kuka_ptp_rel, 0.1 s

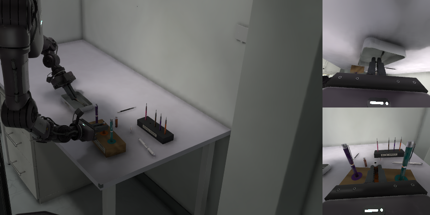R joints -3 6 -74 57 45 17 -154, 349 96 75, 84 50 -21, 51 -86 0, 10. L joints -22 39 19 46 -70 15 150, 237 458 32, 46 -53 -72, 75 66 0, 5. Torso joints 900. Base. Camera 204 -1386 998, 22 85 -48, 97 -22 6

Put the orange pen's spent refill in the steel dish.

R: GRIP(0.5)
L: GRIP(16.6)
